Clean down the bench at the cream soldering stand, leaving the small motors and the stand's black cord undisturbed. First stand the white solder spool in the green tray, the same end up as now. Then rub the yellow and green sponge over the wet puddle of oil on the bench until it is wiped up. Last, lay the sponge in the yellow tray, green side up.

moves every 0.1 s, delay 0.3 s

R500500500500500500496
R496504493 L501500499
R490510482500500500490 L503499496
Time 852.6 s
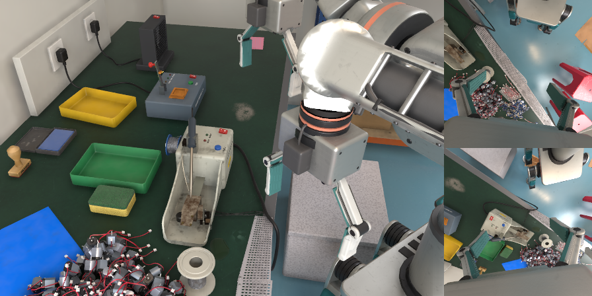C537 R523604447500600500557500418144e543546529 L532619363500600500558500419144e592559304

R483518468 L506499492
R477524457500499500494 L509498487
R474527451 L513498482
R473529449499499500494 L516496478
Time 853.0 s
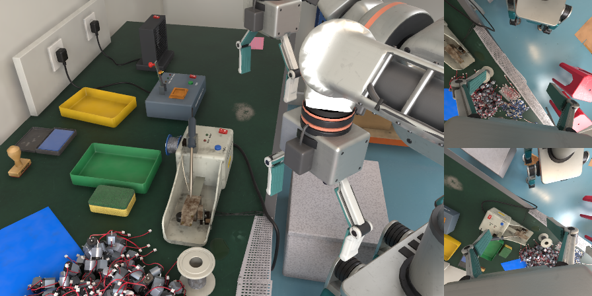C537 R520607442500600500557500418134e539542524 L533619362500600500558500419144e593559302

R472529448 L519496475
R472529448498499501494e462500448 L521496473
R471529448e459511450 L523496471
R471529448498499501495e457522453 L524496469
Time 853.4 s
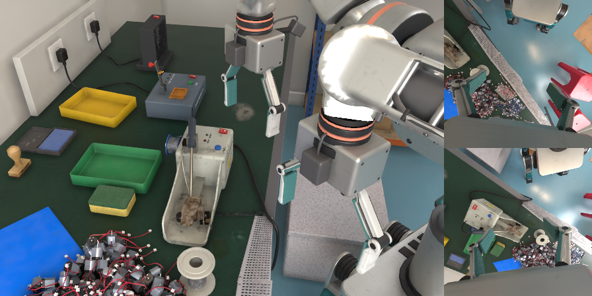C537 R511617424501600501558501419122e528535504 L538618355499600500558500419144e598558295

R471529448e459526453 L524496469
R472529448499499500494e461531454 L523496469
R472529449e463537455 L522495471
R472530449499499501496e469536454 L521496473
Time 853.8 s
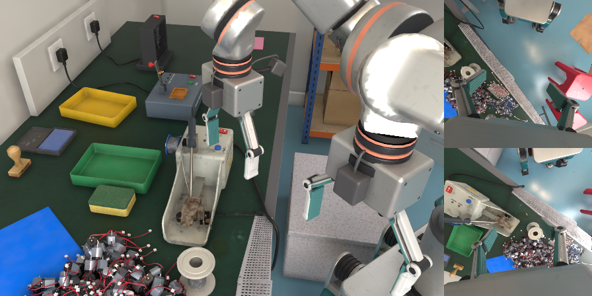C537 R502627406500600501559501420110e513540485 L547616344499600500558501419144e607557285

R473535454e477530455 L519496476
R477541460e482528460 L516497479
R484541472498500501500e487525471 L513497484
R491539484 L509499490
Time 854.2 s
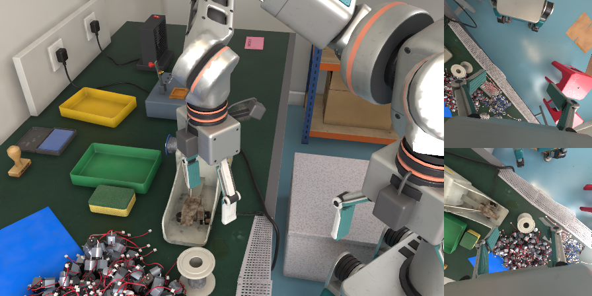C537 R492638388501600501560501420100e502551468 L554615334499600500558501419144e617557277

R494528493 L504499494
R498515498
L501499499
hold
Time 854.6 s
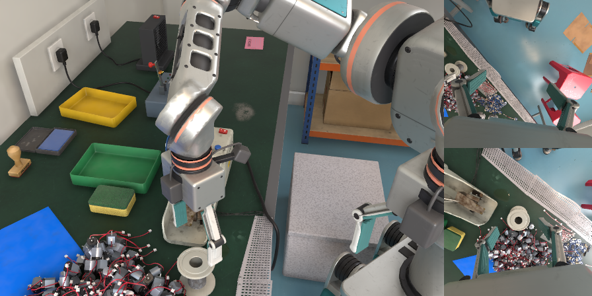C537 R488652380500600500560500420100e499559459 L558614330500600500558500419144e622557274

hold
R500501500
R500509500
R500519500
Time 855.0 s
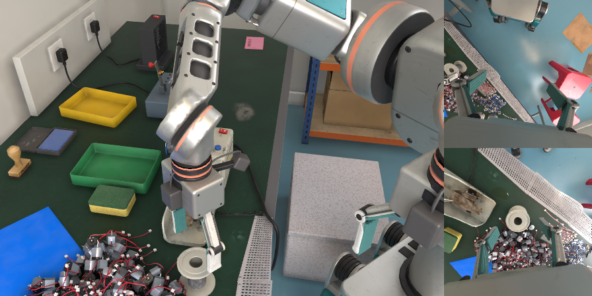C537 R488653380500600500560500420100e498559459 L558614329500600500558500419144e622557274

R500527500
R499529500
R499527500e494517495
R500523500500500500500e495515497
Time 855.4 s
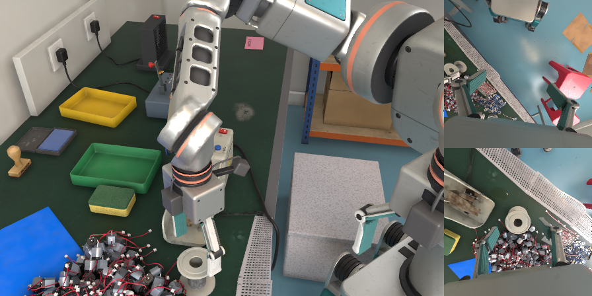C537 R488658380500600500560500420100e497562458 L558614329500600500558500419144e622557274

R500516500e496512498
R499509500 L500500500
R500504500
hold
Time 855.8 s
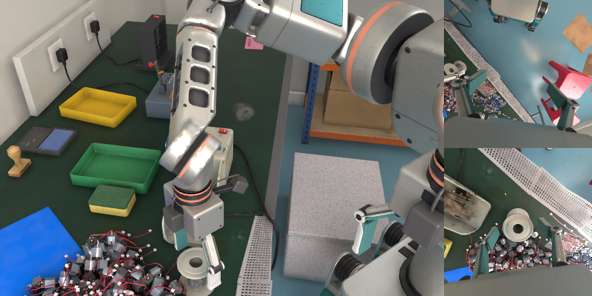C537 R488667380500600500560500420100e496567457 L558614329500600500558500419144e622557274

hold
R500500500500500500460
R500500500500500500460
R500500500500500500460
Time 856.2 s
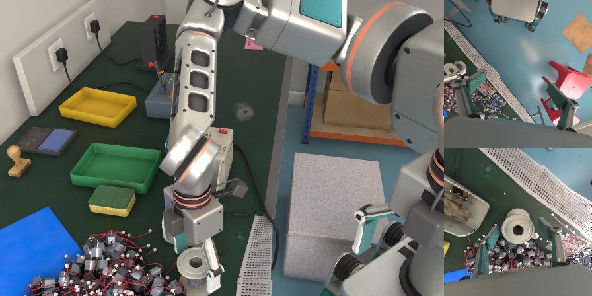C537 R488668380500600500560500420100e495568456 L558614329500600500558500419144e622557274

R500500500500500500460
R500500500500500500460
R500500500500500500490
R500500500500500500490
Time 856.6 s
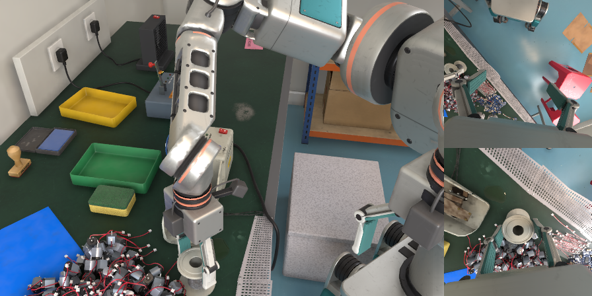C537 R488668380500600500560500420071e495568456 L558614329500600500558500419144e622557274

R500500500500500500490
hold
hold
hold
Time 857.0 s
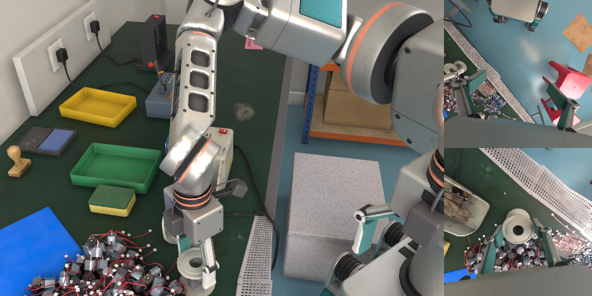C537 R488668380500600500560500420071e495568457 L558614329500600500558500419144e622557274

hold
R505499503
R510497507
R515495510
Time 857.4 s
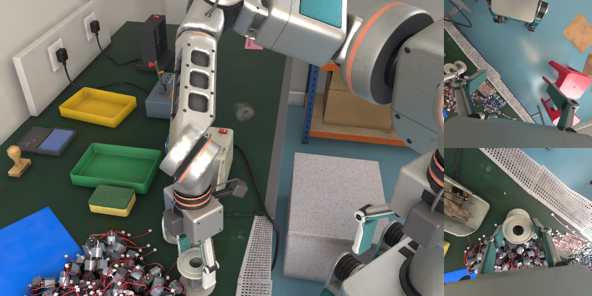C537 R488668380500600500560500420071e495568457 L558614329500600500558500419144e622557274

R516491511
R513480509
R508466506
R502454505e508480512
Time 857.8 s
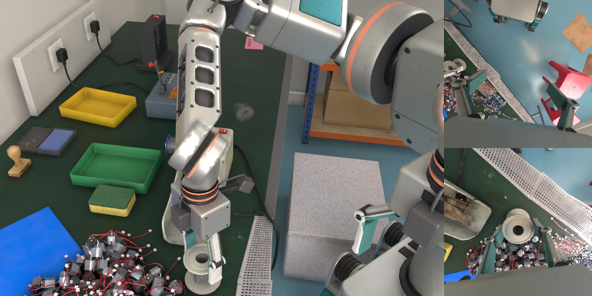C537 R492666383500600500560500420071e496566460 L558614329500600500558500419144e622557274

R496451506501501499500
R487461512501507499500
R477474518500514499500
R469487525500519500500
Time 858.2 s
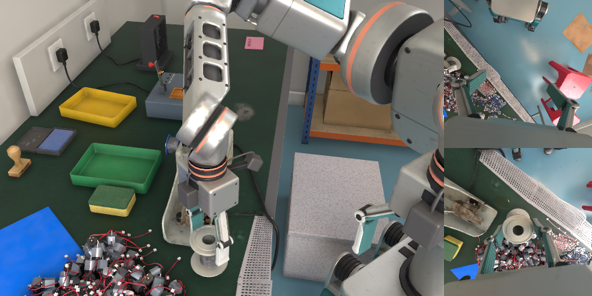C537 R493652385500600500560500420071e499559465 L558614329500600500558500419144e622557274

R463494530500522500500
R461498532501523500500e501505523
R460499532501523500500e501506522
R461499533501522501500e501506520
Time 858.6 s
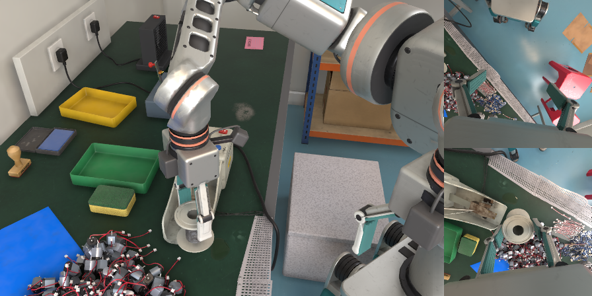C537 R484645393501600500543499410071e500557472 L558614329500600500558500419144e622557274

R461498534501522501500e502506521
R463498534500522501500
R464499535500523500500
R465500536501523500500
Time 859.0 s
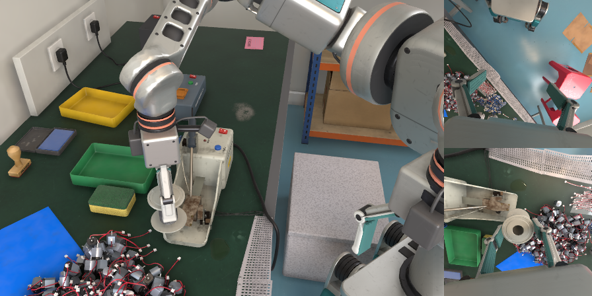C537 R469645404501600500516500401071e500559480 L558614329500600500558500419144e622557274

R467500537501523500500
R470500539501523501500
R471500540500522501500e503508519
R473500542500522501500e503508519
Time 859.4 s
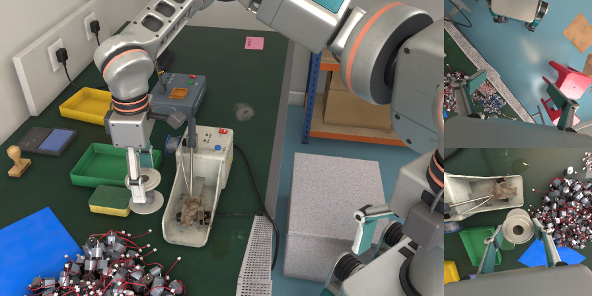C537 R457645417501600500488500401071e501561486 L558614329500600500558500419144e622557274

R474501543501522500500e503510518
R476500545501523500500
R478502546501523500500
R479501546500523500500
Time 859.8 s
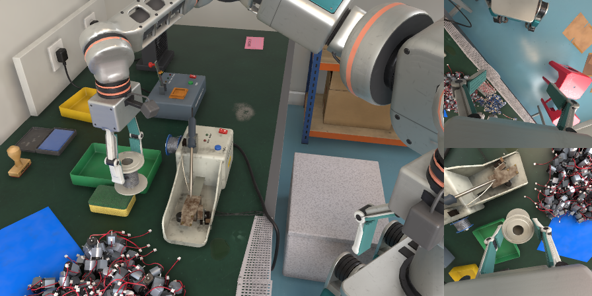C537 R446645431501600500461500408071e502564493 L558614329500600500558500419144e622557274

R480501546501522501500
R481501546501522501500
R481504545501522500500
R483510540500523500500
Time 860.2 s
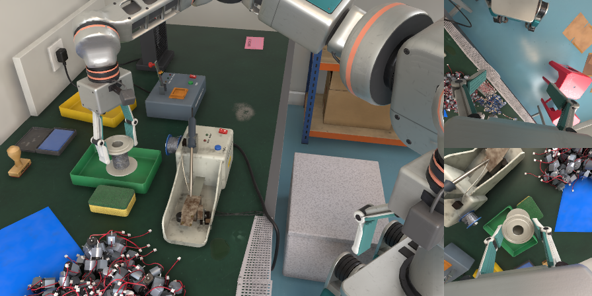C537 R438645448501600500436500423071e504566499 L558614329500600500558500419144e622557274

R486517533500522500500e499513508
R491523521501520501500e498515506
R495525512501517501500
R498519505501511500500
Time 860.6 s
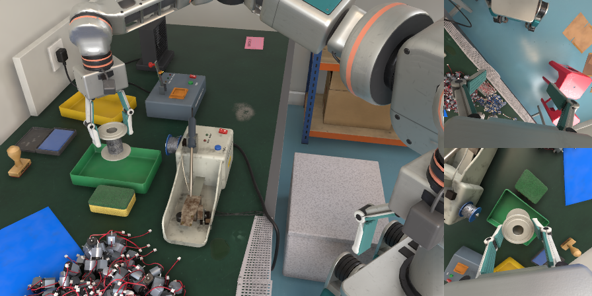C537 R432648462501600500418501443071e504569503 L558614329500600500558500419144e622557274

R499509502
hold
hold
hold
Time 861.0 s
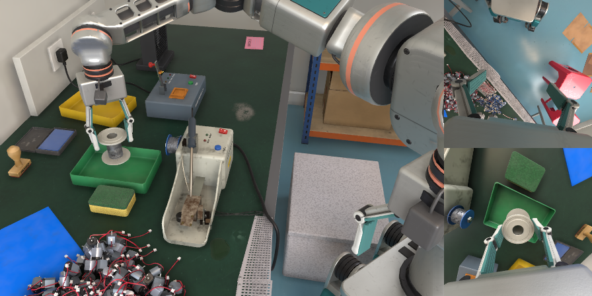C537 R430655465501600500410501457071e503573503 L558614329500600500558500419144e622557274

R500512498500501501500
R500523496499501501500
R500530496
R500528498
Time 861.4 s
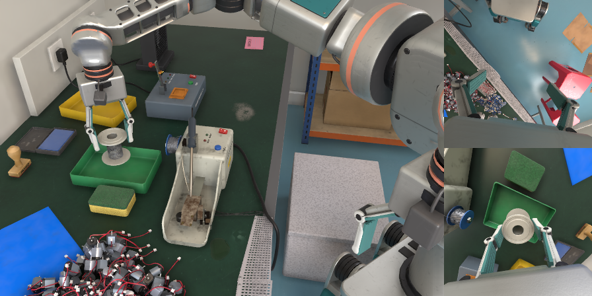C537 R430656465500600500410501457071e503573503 L558614329500600500558500419144e622557274

R500519499
R500510500
hold
R500501500500500500529
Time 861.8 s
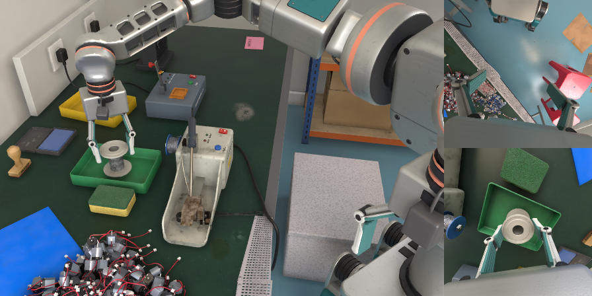C537 R430666464500600500409500458071e502577502 L558614329500600500558500419144e622557274

hold
hold
hold
hold
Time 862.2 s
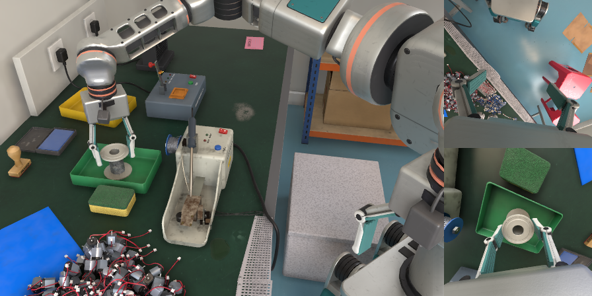C537 R430667464500600500409500458086e502577502 L558614329500600500558500419144e622557274

hold
R500487497
R501474494500501500500
R501469489499507501500
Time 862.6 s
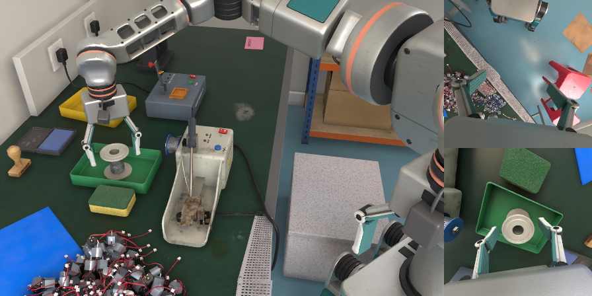C537 R430667464500600500409500458100e502577502 L558614329500600500558500419144e622557274

R502474486499514501496e503493501
R501483483498525502500
R501489481496534503494
R502493479495539504500
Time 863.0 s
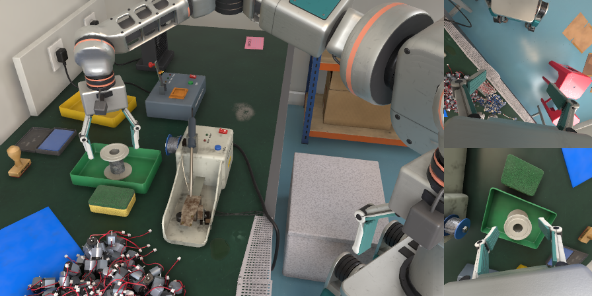C537 R431658461499600499406499465100e503574503 L558614329500600500558500419144e622557274

R502495477495541504497
R503498475495542504500
R502499473495542504497
R503499472494542504500e499501497
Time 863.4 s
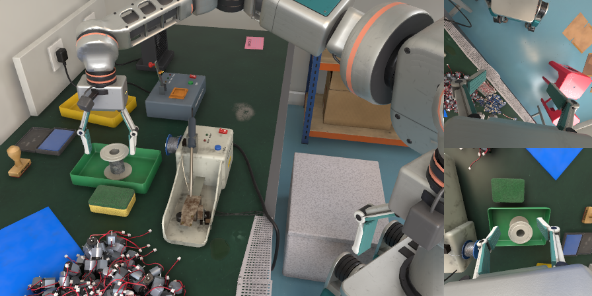C537 R432655453493600495401493515091e504573504 L558614329500600500558500419144e622557274

R503499472494542504500e497501495
R503501473494542504500e496500493
R502503475495542504495e495498489
R502506478495542504500e495499489
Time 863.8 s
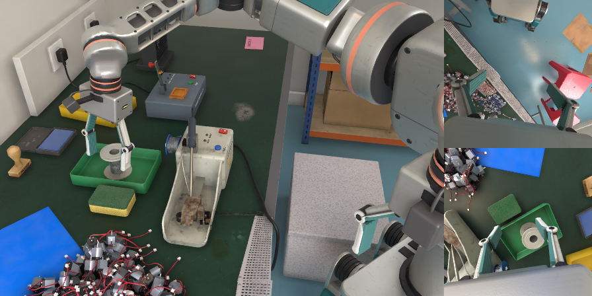C537 R433654444486599495418492557088e503572503 L558614329500600500558500419144e622557274

R502509481495542504500e494501488
R501512485494542504500e494503489
R501515488494542504495e494504489
R500519492495541504500e494506489
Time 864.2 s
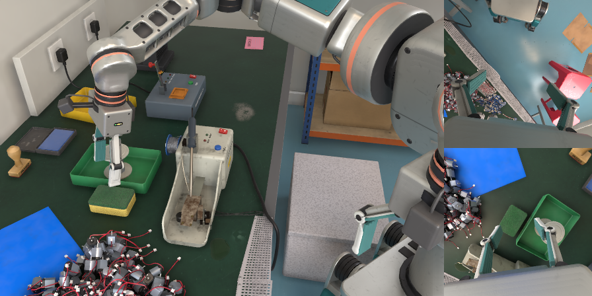C537 R433656436479598498458493590083e502572499 L558614329500600500558500419144e622557274

R500520495495538504500
R501514498497526502500
R501507499498513501500
hold
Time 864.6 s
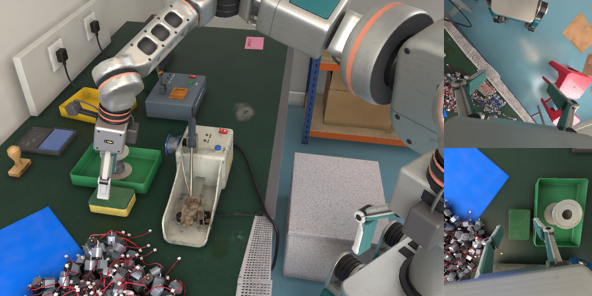C537 R434662433475597503507498600078e499574494 L558614329500600500558500419144e622557274

hold
hold
R500504500
R501508499500501500500
